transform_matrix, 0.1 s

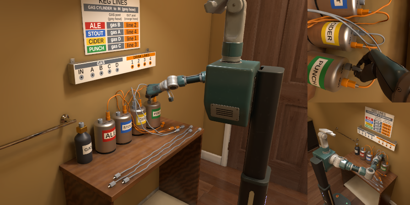R 654 -421 227, 57 -54 -62, 71 71 4, 5, tips 15 33 124, 16 60 125, 7 45 63, -10 43 56, -22 42 51. Base. Camera -151 961 727, 46 -83 -32, -87 -49 1
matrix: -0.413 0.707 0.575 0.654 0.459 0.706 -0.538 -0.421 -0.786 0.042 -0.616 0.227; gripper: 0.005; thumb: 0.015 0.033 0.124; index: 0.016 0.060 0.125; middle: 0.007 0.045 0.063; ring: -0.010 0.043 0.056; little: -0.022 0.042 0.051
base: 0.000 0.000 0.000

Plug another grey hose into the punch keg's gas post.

matrix: -0.416 0.707 0.572 0.653 0.460 0.706 -0.539 -0.422 -0.785 0.039 -0.619 0.224; gripper: 0.000; thumb: 0.022 0.071 0.104; index: 0.023 0.026 0.106; middle: 0.007 0.046 0.063; ring: -0.011 0.044 0.056
